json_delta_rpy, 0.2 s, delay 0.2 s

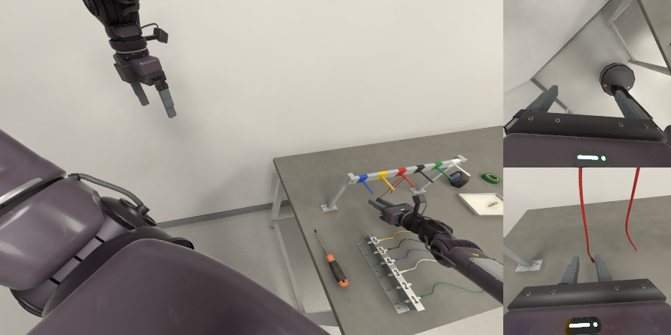R 725 -192 71, 61 61 -50, 71 -71 0, 30. L 343 506 469, 0 0 -100, 0 -100 0, 110. Base. Camera 122 45 699, 56 37 -74, 55 -83 0

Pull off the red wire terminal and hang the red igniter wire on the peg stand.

{"right": {"position": {"x": -14.6, "y": -15.1, "z": 6.5}, "grip": 0.39}}
